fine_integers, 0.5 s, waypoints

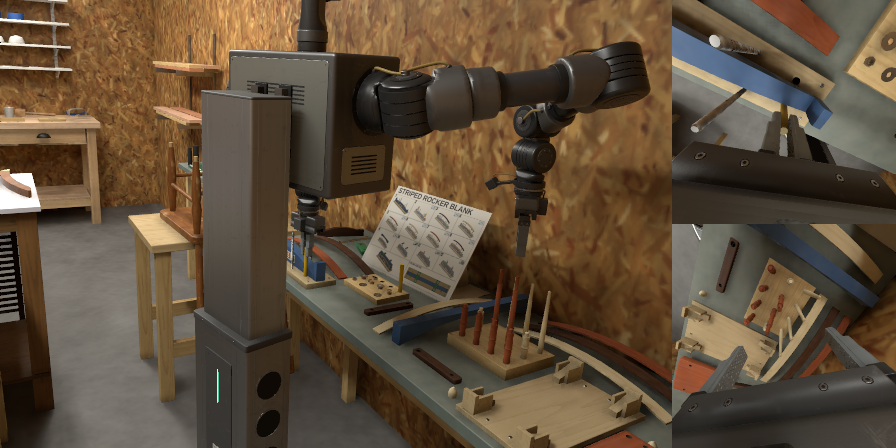R 449 -311 282, 0 0 -100, 86 51 0, 110. L 343 344 99, 0 0 -100, 4 -100 0, 10. Base. Camera -744 -962 667, 65 71 -27, 74 -67 5
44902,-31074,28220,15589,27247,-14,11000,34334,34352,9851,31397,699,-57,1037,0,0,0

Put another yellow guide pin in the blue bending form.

44852,-31065,28184,15592,27251,-18,11000,34339,34430,9062,31389,764,-65,35,1,0,1
